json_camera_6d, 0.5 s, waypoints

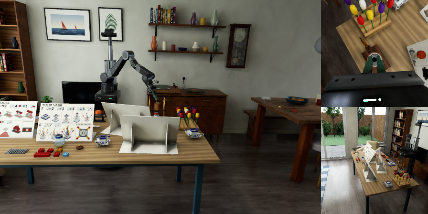R -38 -81 2110, 43 90 4, -40 23 -89, 12. Base. Camera 732, 3 -96 -27
{"arm": {"position": [-0.038, -0.081, 2.110], "rotation": [0.809, -0.361, -0.463, -0.402, 0.234, -0.885], "gripper": 0.012}, "base": [0.000, 0.000, 0.000]}

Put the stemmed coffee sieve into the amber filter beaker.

{"arm": {"position": [-0.039, -0.055, 2.118], "rotation": [0.809, -0.362, -0.463, -0.402, 0.234, -0.885], "gripper": 0.000}, "base": [0.000, 0.000, 0.000]}
